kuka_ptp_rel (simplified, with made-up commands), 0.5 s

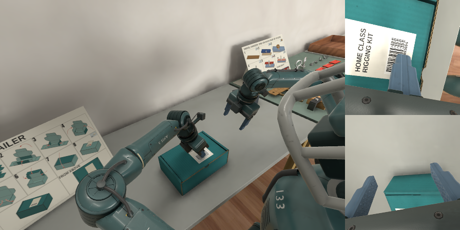R joints 110 54 -87 119 94 -95 -22, 425 -208 160, 28 -1 -96, -96 4 -28, 80. L joints 109 24 -102 98 -58 66 -26, 417 -13 102, -12 -37 -92, -99 7 10, 0. Torso joints 255. Base. Camera 83 312 633, 68 -43 -59, -59 -80 -10

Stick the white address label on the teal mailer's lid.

R: PTP_REL {A1 -0.09, A2 0.02, A3 -0.04, A4 -0.09, A5 -0.09, A6 0.07, A7 -0.12}
L: PTP_REL {A1 2.86, A2 12.03, A3 2.23, A4 1.43, A5 3.14, A6 9.02, A7 -7.76}
L: GRIP(57.4)
